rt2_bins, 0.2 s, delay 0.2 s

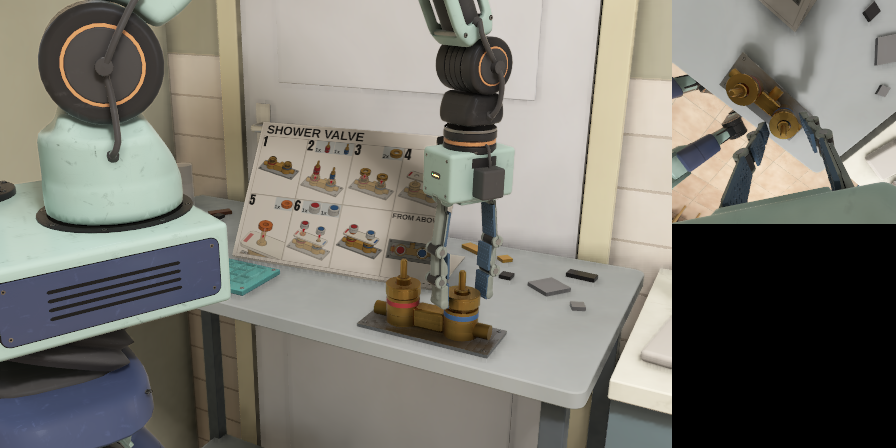R 441 -75 74, 0 0 -100, 99 -14 0, 56. Base. Camera -193 -702 450, 54 78 -31, 82 -57 -1

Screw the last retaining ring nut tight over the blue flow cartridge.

0 128 128 128 128 128 212 152 128 128 128
